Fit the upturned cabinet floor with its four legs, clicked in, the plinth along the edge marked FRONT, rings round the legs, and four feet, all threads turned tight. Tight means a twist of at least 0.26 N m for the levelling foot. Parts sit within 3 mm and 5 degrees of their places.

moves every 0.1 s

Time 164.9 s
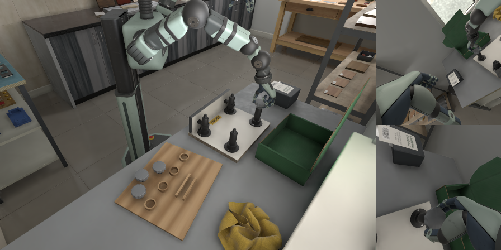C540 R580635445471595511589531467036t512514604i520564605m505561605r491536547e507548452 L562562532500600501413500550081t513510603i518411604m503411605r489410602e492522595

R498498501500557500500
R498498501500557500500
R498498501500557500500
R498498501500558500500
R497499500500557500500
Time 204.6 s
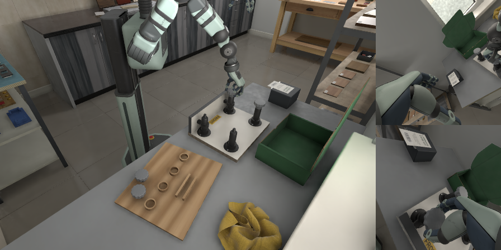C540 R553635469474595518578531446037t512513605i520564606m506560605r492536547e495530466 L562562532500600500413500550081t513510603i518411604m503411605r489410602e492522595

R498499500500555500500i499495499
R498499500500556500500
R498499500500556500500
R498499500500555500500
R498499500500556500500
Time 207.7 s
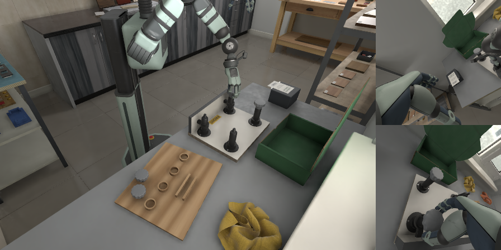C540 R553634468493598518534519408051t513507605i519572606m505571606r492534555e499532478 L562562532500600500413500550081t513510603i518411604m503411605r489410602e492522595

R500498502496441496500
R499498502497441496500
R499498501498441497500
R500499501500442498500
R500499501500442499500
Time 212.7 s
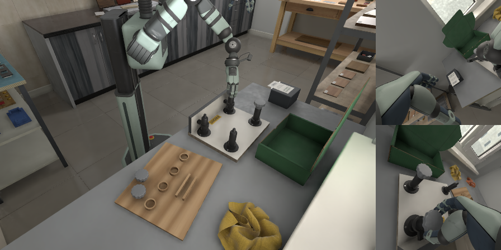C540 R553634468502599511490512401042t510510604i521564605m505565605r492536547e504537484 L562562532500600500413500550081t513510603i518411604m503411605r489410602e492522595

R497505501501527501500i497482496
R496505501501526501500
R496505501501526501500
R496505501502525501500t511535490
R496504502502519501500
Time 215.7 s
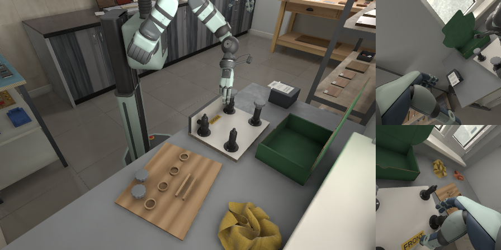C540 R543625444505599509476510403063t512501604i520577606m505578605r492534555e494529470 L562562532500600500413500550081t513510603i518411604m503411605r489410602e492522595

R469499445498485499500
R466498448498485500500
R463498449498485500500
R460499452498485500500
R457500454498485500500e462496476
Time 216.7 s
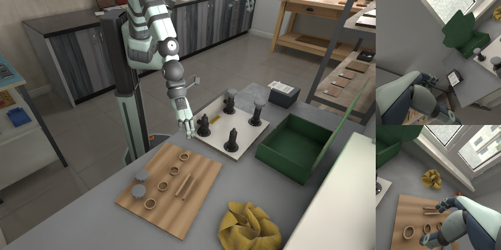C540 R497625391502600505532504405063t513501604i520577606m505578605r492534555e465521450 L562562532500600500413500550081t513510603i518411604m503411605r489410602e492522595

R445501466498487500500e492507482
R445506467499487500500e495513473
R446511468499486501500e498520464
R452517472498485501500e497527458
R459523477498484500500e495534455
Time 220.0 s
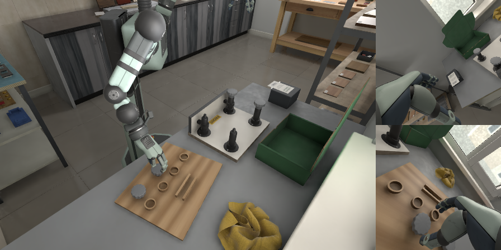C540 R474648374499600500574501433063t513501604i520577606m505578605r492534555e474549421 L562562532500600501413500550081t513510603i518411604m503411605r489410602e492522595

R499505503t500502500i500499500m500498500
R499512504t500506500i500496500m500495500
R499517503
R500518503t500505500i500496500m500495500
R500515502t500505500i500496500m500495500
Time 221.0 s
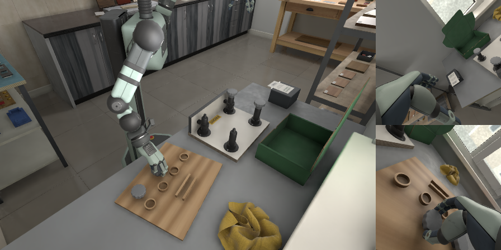C540 R474658375499600500574501433045t513510604i520567606m505567605r492534555e472554416 L562562532500600500413500550081t513510603i518411604m503411605r489410602e492522595

Rt500506499i499498499m500497499
Rt501515498i499497499m500493499r500500498
Rt501520497i499494499m500491498
Ri499492499r500500498
R499497501i499491499m500490498r500500498
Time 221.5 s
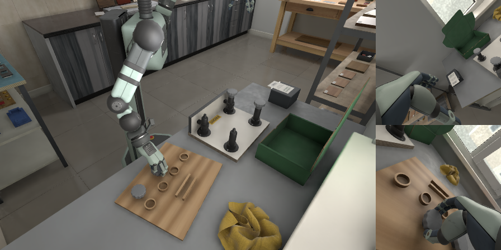C540 R474658375499600500574501433042t513512604i520567605m505567605r492534553e472554417 L562562532500600501413500550081t513510603i518411604m503411605r489410602e492522595

R499491501500498499500r500500498
R500482501500496499500r500500498
R501473502500491500500
R502467503500487500500t501518497r500500498
R506463504500483500500
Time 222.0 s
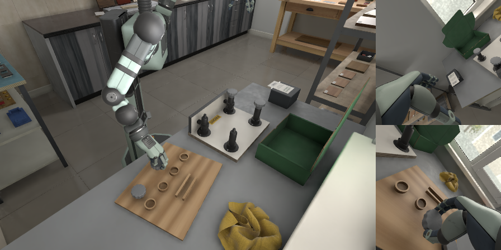C540 R474647375499600500582501443042t513512604i520566605m505566605r492534550e473549420 L562562532500600501413500550081t513510603i518411604m503411605r489410602e492522595

R509462505500482500500
R513464507500481500500r500501498
R516468509500481500500
R520472510500481500500e500488510
R524475511500481499500e495486510
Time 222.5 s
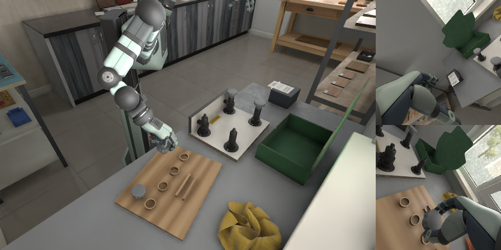C540 R482630379499600500597501474042t513512604i520566605m505566605r492535548e474541426 L562562532500600501413500550081t513510603i518411604m503411605r489410602e492522595

R527478513500481499500r500501499e498488510
R530481515500481500500e504493509
R535486517500481500500e509496508
R538489518500481500500e505496507
R542492520500481500500e506497506
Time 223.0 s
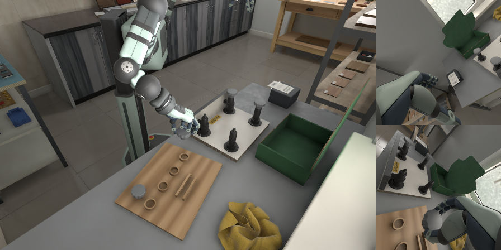C540 R500621386499600500599501510042t513512604i520566605m505566605r492536547e475537431 L562562532500600500413500550081t513510603i518411604m503411605r489410602e493522595

R545495521500482499500
R546498522500484499500
R548500522500486500500
R549501523500486500500
R548502523500485499500
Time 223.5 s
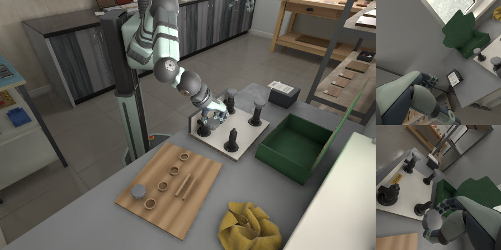C540 R526621397499600499592501539042t513512604i520566605m505566605r492536547e484539434 L562562532500600501413500550081t513510603i518411604m503411605r489410602e492522595

R543503521501483499500
R538504519501482499500e510519489
R528505514500483499500e506519487
R519505509500484499500
R510505506500487500500
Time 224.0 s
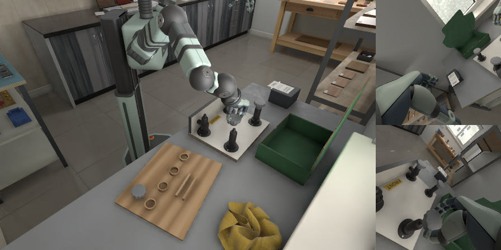C540 R545623405500600500575500566042t513512604i520566605m505566605r492536547e490549429 L562562532500600501413500550081t513510603i518411604m503411605r489410602e492522595

R504504504499490500500
R501505502499494499500e499508493
R500505502500497499500e497506493
Re498504496
R498500501
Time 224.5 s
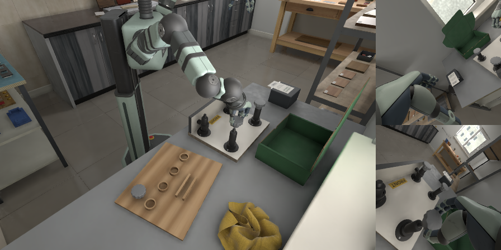C540 R546626406500600500568500574042t513512604i520566605m505566605r492536547e490552427 L562562532500600500413500550081t513510603i518411604m503411605r489410602e492522595

hold
hold
hold
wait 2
R498502502498500498500
R497506503497500497500
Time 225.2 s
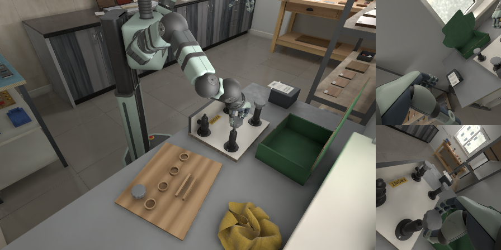C540 R546627406502600498568500574042t513512604i520566605m505566605r492536547e490552427 L562562532500600501413500550081t513510603i518411604m503411605r489410602e492522595

R497506502497500498500
R498505501
R498504501
R499503501
R499503501
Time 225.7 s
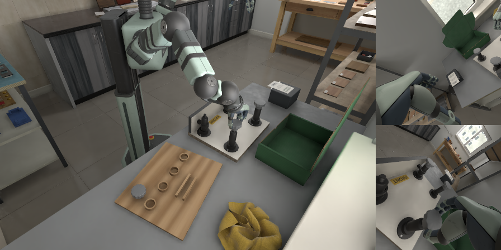C540 R546630406503600496568501574042t513512604i520566605m505566605r492536547e491552429 L562562532500600501413500550081t513510603i518411604m503411605r489410602e492522595

R499503502
R499504502
R499503501500502500500
R499501501500510500500
R499500501500521500500
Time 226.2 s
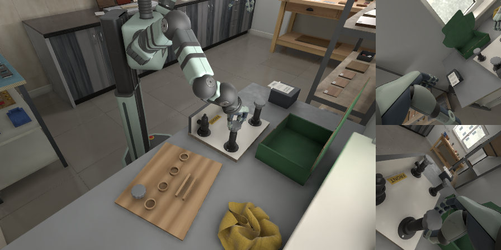C540 R546632406503600496575500566042t512512604i520566605m505566605r492536547e492551430 L561562532500600501413500550081t513510603i518411604m503411605r489410602e492522595

R500500501500537500500
R500501501500551500500
R499501501500557500500
R499501501500559501500
R499501501500560501500
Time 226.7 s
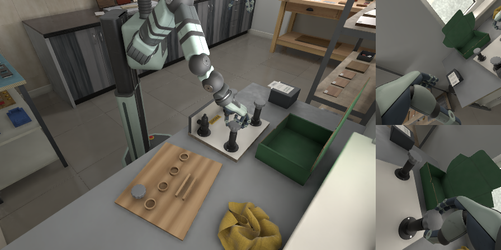C540 R546632406498600496597501476042t512512604i520566605m506566605r492536547e495536449 L562562532500600501413500550081t513510603i518411604m503411605r489410602e492522595

R498502501499560501500
R497502501499558501500
R497502501500558501500
R497502500500560501500
R497502500500560501500
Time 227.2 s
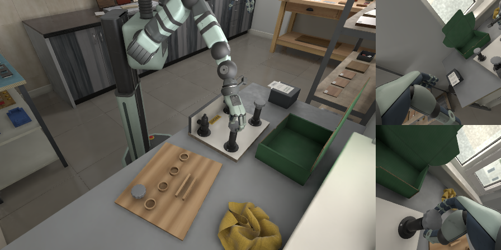C540 R546632406495600499524500403042t513512604i520567605m506567605r492536547e505538474 L562562533500600500413500550081t513510603i518411604m503411605r489410602e492522595

R497503501500560500500
R497503501500557500500
R497502501501546501500
R497502501501531501500
R497502501501516501500
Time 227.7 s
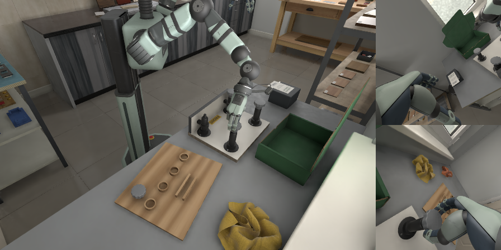C540 R546632406497600502448500415042t513512604i520566605m506566605r492536547e513548472 L562562532500600500413500550081t513510603i518411604m503411605r489410602e492522595

hold
hold
hold
R499499500500500500500
hold
hold
hold
R499499500500500500500
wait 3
Rt502517497i500493499
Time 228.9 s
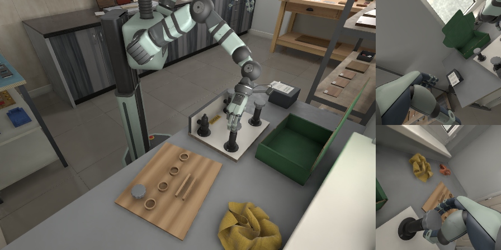C540 R546631406497600501446499416042t512511604i520566605m505566605r492536547e513549472 L562562532500600500413500550081t513510603i518411604m503411605r489410602e492522595

R498501501501498501500t501508499i500497500m500496499
R497502502502497501500t499500500i499500500m500500501
R497502502502496501500t499500500i499501500m500501500
R498502501501494500500t499500500m500501500
R498502501501485499500t499500500i500501500m500501500
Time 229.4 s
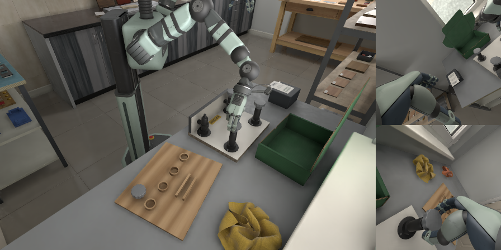C540 R546632406497600502453500412046t513509604i520567605m505567605r492536547e513548472 L562562532500600500413500550081t513510603i518411604m503411605r489410602e492522595

R499500501502475497500t499499500i500502500m500502500
R499499500506461496500t499496500i500506500m500506500r500500501
R500499499509449496500i500506500m500505500r500499504
R501499499509444498500t500498500i500504500r500498505
R501500500508443500500i500501500r500498506
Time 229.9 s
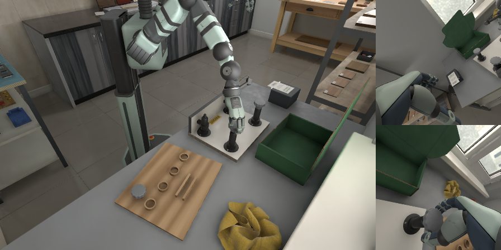C540 R545632406496599511524512404055t512505604i520574605m506572605r492535550e504537468 L561562532500600500413500550081t513510603i518411604m503411605r489410602e492522595

R501500501507442503500i500499500
R501501501505442504500r500500503
R501501502504442505500
R500501503503442506500
R499501502501443507500
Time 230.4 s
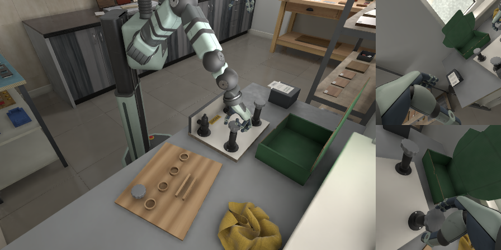C540 R546634406474597504595526485055t513505604i520573605m506573605r492534555e498538450 L562562532500600500413500550081t513510603i518411604m503411605r489410602e492522595

R498501503500443506500
R498500503500442504500
R498499503500442501500
R498499502500442500500
R498499502500442499500
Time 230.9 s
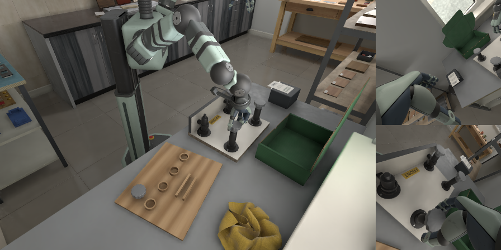C540 R545634406481595475557531576055t513505604i520573605m506573605r492534555e500549440 L562562532500600500413500550081t513510603i518411604m503411605r489410602e492522595

R497499502500443499500
R497499502500443499500
R497500501500443500500e504523489
R497500501500443500500e504517494
R497499501500443499500e507510502
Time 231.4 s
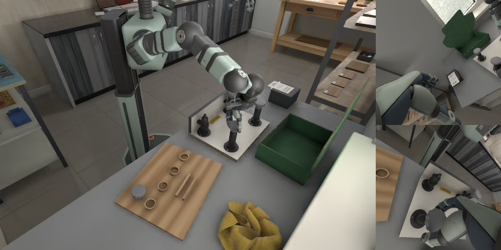C540 R546634406513595472461531587055t513505604i520573605m506573605r492534555e503560434 L562562532500600501413500550081t513510603i518411604m503411605r489410602e492522595

R498499501500445499500e510504509
R498499502500455500500e511500514
R498499502500468500500
R498499501500483500500e506500508
R499500501500494500500
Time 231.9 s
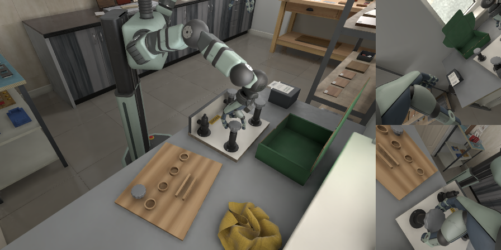C540 R546634406526595485418531549055t513505604i520573605m506573605r492534555e507560439 L562562532500600501413500550081t513510603i518411604m503411605r489410602e492522595

hold
hold
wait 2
R498498502
hold
R498499502
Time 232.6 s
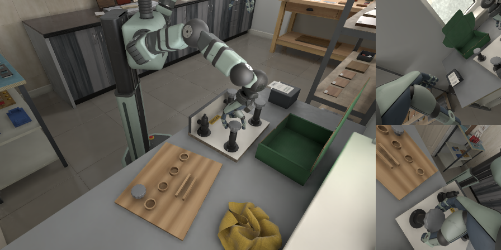C540 R546634406526595485418531549055t513505604i520573605m506573605r492534555e507560440 L562562532500600500413500550081t513510603i518411604m503411605r489410602e492522595

hold
hold
R498499502499501500500t500503500i500498500m500498500
R498498502499502499500t500506500i500495500m500495500
R499498502500503499500i500495500
R499498502500503500500t500505500i500495500m500495500
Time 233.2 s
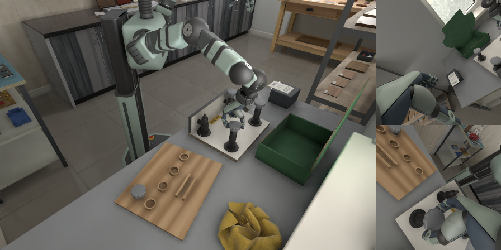C540 R546634407526595483420531552046t513510604i520568605m505568605r492534555e508559440 L562562532500600500413500550081t513510603i518411604m503411605r489410602e492522595

R498499501500503500500t499500500i500495500m500495500
R498499501500503500500t500499500i500495500m500495500
R498499502500503500500i500495500m500495500
R499499502500503500500i500495500m500495500
R499499502500503500500i500501500m500495500
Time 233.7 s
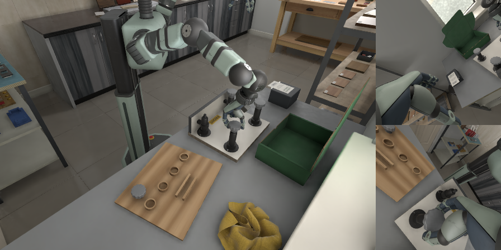C540 R546634407525595482423531556040t512508604i520562606m505561605r492534555e507559439 L562562532500600501413500550081t513510603i518411604m503411605r489410602e492522595

R499499501500505500500i500501500m500495500
R499499502500515500500m500494500
R499498502500527500500t501506500i500496500m500498499
R500498502500541500500t501512499i499493499m500495498r500500498
R500499502499552500500t502519497i499491498m499492496
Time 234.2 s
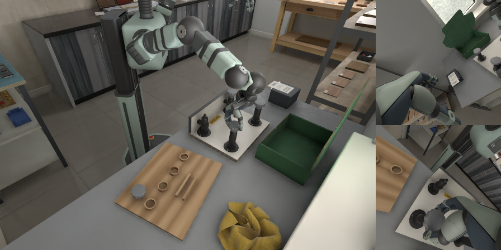C540 R546634406514595472458531586037t512510604i520562605m506559606r492534554e503557436 L562562532500600501413500550081t513510603i518411604m503411605r489410602e492522595

R500499502499557500500i499491498m499491496r500500498
R500498502500558500500t502512499i499495499m499494498r500500498
R500498501500558500500r500500498
R500498501500558500500t503513499i499494499m500493498r500500498
R500498500500558500500t503515498m500492497r500500498
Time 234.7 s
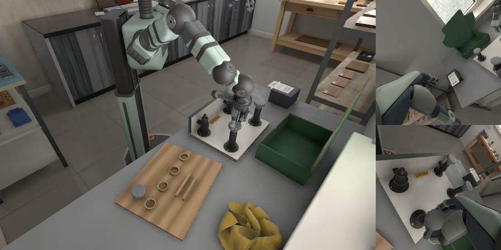C540 R546634406482595474555531577036t511511604i519561605m505559605r492534551e496548435 L562562532500600501413500550081t513510603i518411604m503411605r489410602e492522595

R499498500500558500500t503517498i500492499m500491497r500500498
R499498500500559500500r500500498
R498498500500559500500r500501498
R498498500500558500500
R498498500500558500500
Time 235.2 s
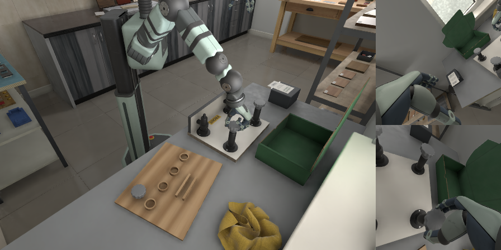C540 R545634406469595504594531488036t511511604i520561605m505559605r492535548e490539440 L562562532500600501413500550081t513510603i518411604m503411605r489410602e492522595

R499498500500558500500r500501499
R499498501500558500500
R498498501500558500500
R498498502500558500500
R498498502500559500500t504516497
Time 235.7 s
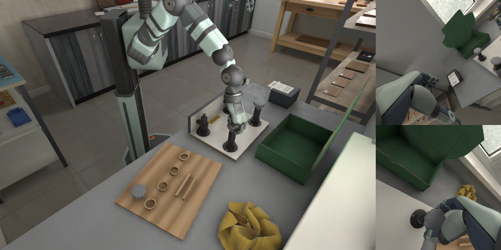C540 R545634406489595529535531412036t511512604i520562605m505559605r492536547e493536446 L562562532500600501413500550081t513510603i518411604m503411605r489410602e492522595

R498499503500559500500
R498499503500558500500
R499499503500557501500
R499499504500559501500
R500499504500558500500
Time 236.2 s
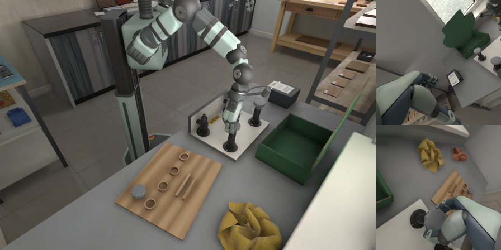C540 R545634407520595523438531428036t512512604i520562605m505559605r492536547e500542448 L562562532500600501413500550081t513510603i518411604m503411605r489410602e492522595

R500499504500558500500
R500499504500559500500
R500498504500558500500
R500498504501556499500
R500499503501547499500
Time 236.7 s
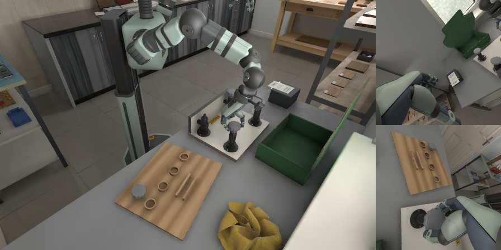C540 R546634407531595494407531517036t512512604i521562605m505559605r492536547e505552442 L562562532500600501413500550081t513510603i518411604m503411605r489410602e492522595

R499498502500535500500
R499498502500519500500
Rt504513499i498493499m500492498
Rt504512499m500493498
Rt503514499
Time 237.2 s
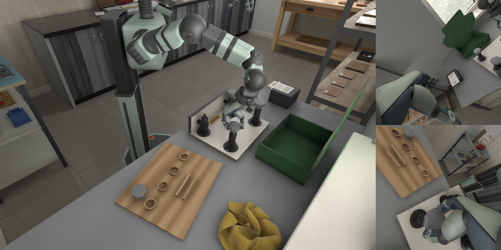C540 R546634407529595487414531539036t513511604i520562605m506559605r492536547e505556439 L562562532500600500413500550081t513510603i518411604m503411605r489410602e492522595

Rt502511499i499494499m499494498
R499498501500499500500t500504500i500498500m500498500
R499498501500497500500t500499500i501500500m500501500
R499499501500493500500i501500500
R499499501500488500500t500499500i500500499
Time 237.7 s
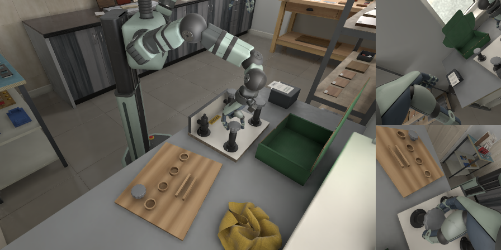C540 R546634407530595490411531533040t513510605i520564606m505560606r492536547e505556440 L562562532500600500413500550081t513510603i518411604m503411605r489410602e492522595

R499499501500476500500t500499500i499500500m500501500
R499499500499463500500t499497500i500502500m500503500
R499498500499452500500t499496499i500506500m500508499r500499502
R499498500500445500500t499498500i500506500m500510500r500499504
R499499500500443500500t500501500i500503500m500506500r500498505
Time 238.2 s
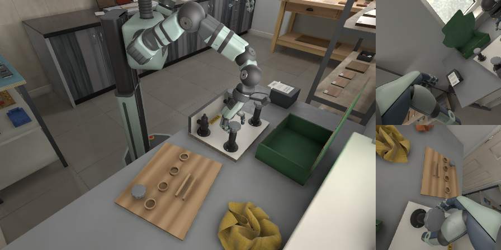C540 R546634407528595514415531458050t513507604i520570605m505569605r492535550e504548445 L562562532500600501413500550081t513510603i518411604m503411605r489410602e492522595

R499499500500442500500r500499505
R500499501500443500500i500499500r500499504
R501499501500442500500
R500499501500442500500
R500499501500442500500r500500501
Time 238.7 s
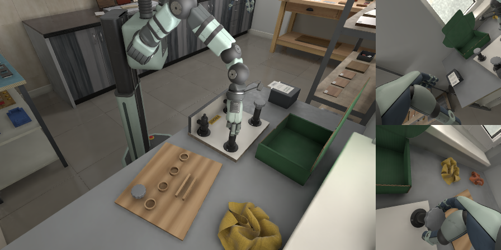C540 R545634407501595531496531405049t513509605i520570605m505570605r492533555e497539448 L562562532500600500413500550081t513510603i518411604m503411605r489410602e492522595

R500499501500443500500
R501499501500443500500
R501499502500442500500
R500498502500442499500
R499499503500442500500
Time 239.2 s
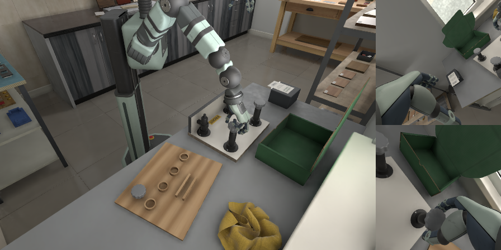C540 R545634407473595516581531451049t513509605i520570605m505570605r492533555e490536443 L562562532500600500413500550081t513510603i518411604m503411605r489410602e492522595

R499499503500442500500
R499499502500442500500
R499499502500442500500
R499499503500442500500
R498499503500442499500
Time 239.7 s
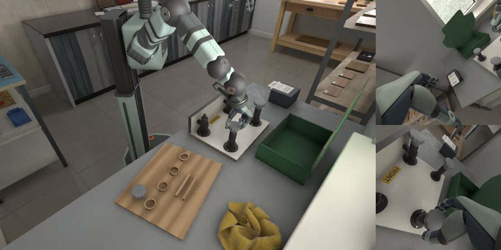C540 R545634407471595487586532540049t513509605i520570605m505570605r492533555e492542437 L562562532500600501413500550081t513510603i518411604m503411605r489410602e492522595

R498499502500443499500
R498499502500442500500
R498499502500442500500
R497499502500443500500
R497499501500443500500
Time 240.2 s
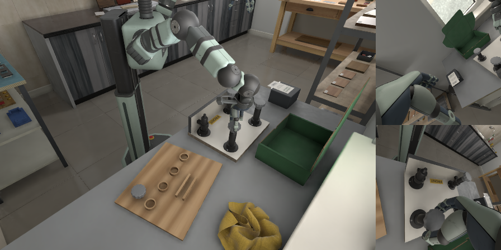C540 R545634406501595469496531595049t513509605i520570605m505570605r492533555e499552435 L562562532500600501413500550081t513510603i518411604m503411605r489410602e492522595

R497500501500442499500
R497500501500443499500
R498499501500445500500
R498499501500454500500
R498500502500467500500
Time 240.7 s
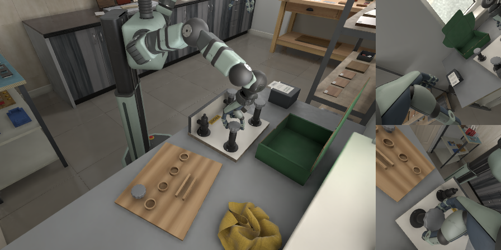C540 R546634406526595483420531551049t513509605i520570605m505570605r492533555e507559440 L562562532500600500413500550081t513510603i518411604m503411605r489410602e492522595

R498499502500483500500
hold
hold
R498499501500500500500
Rt500502500i500499500m500498500
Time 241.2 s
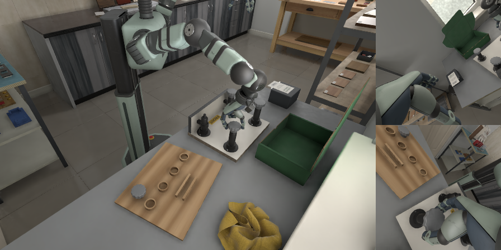C540 R546634407527595486415531543048t513509605i520570605m505570605r492533555e509560442 L561562532500600501413500550081t513510603i518411604m503411605r489410602e492522595

R498499501500502500500t500505500i500495500m500495500
R498499501500503500500m500495500
R498499501500503500500t499500500i500495500m500495500
R498499501500503500500t500499500i500495500m500495500
R498499501500503499500i500499500m500495500
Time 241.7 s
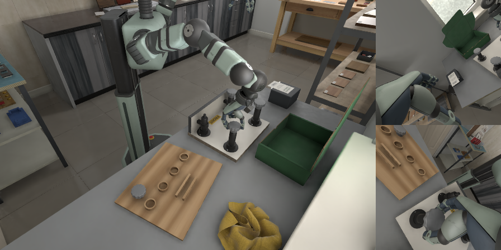C540 R546634406527595485417531547041t512510605i520564606m505562605r492533555e508560441 L562562532500600501413500550081t513510603i518411604m503411605r489410602e492522595

R498499502500503499500m500495500
R499499502500503500500m500494500
R499499502500505500500t501504499i500497499m500498499
R499499501500515500500t501511499i499493499m500497498r500501498
R499498502500526500500t502518497i499491498m500494497r500500497
